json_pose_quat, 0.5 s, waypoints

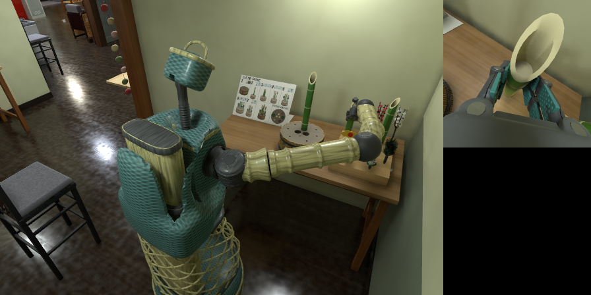R 1008 -432 135, 66 34 -67, 46 -89 1, 36. Base. Camera -629 -738 1020, 62 51 -59, 61 -79 -3
{"arm": {"position": [1.008, -0.432, 0.135], "rotation": [0.093, -0.888, -0.215, -0.397], "gripper": 0.036}, "base": [0.000, 0.000, 0.000]}

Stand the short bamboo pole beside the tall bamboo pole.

{"arm": {"position": [1.005, -0.431, 0.195], "rotation": [0.095, -0.887, -0.214, -0.397], "gripper": 0.026}}
